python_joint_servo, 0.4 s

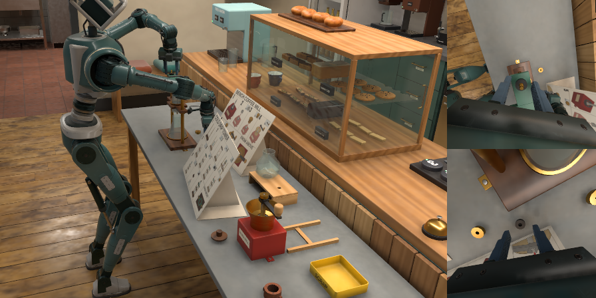R joints 77 21 -106 71 85 -67 -112, 519 -115 47, 0 -1 -100, 26 96 -1, 46. L joints 112 25 -98 108 -78 95 -36, 406 89 331, 9 19 -98, 89 -45 0, 42. Torso joints 430. Base. Camera -238 -2161 982, 35 84 -42, 93 -37 3
right.servo_j([1.349, 0.363, -1.853, 1.241, 1.478, -1.174, -1.948])
right.gripper.move(0.046)
left.servo_j([1.956, 0.437, -1.712, 1.883, -1.354, 1.666, -0.636])
left.gripper.move(0.042)
torso.move(0.430)
base.move(0.000, 0.000, 0.000)

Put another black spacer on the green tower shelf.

right.servo_j([1.327, 0.357, -1.857, 1.225, 1.465, -1.156, -1.942])
